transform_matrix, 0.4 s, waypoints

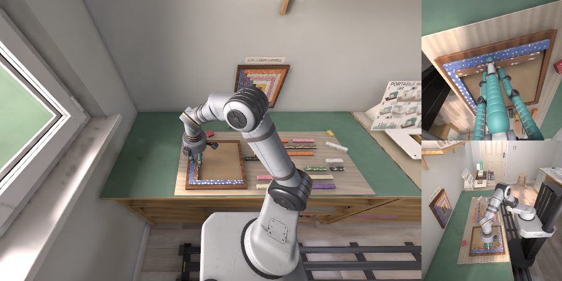R 427 236 850, 0 0 -100, 86 51 0, 34. Base. Head 0 50. Camera 17 168 1520, 64 0 -77, 0 -100 0
matrix: -0.505 0.863 -0.002 0.427 0.863 0.505 -0.002 0.236 -0.001 -0.003 -1.000 0.850; gripper: 0.034
base: 0.000 0.000 0.000
head: 0.001 0.881

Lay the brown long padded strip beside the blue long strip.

matrix: -0.504 0.863 -0.003 0.426 0.863 0.504 0.000 0.237 0.002 -0.003 -1.000 0.850; gripper: 0.045
